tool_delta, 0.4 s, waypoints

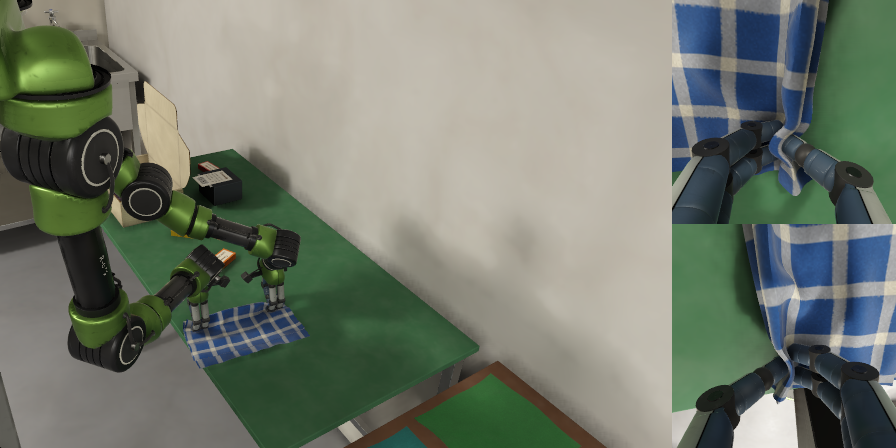R -266 1048 1192, 0 100 0, 47 0 -88, 0, tips 0 -4 144, 12 12 147, -12 13 146. L -85 1050 1287, 1 100 0, -48 1 88, 0, tips 0 4 144, 12 -9 146, -12 -8 146. Base. Camera 1071, 4 52 85, 100 -9 0

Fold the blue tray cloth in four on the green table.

R500500500500500500559t500464501i500530500m500528500 L500500500500500500561t500537502i500469501m500469501 B500500500
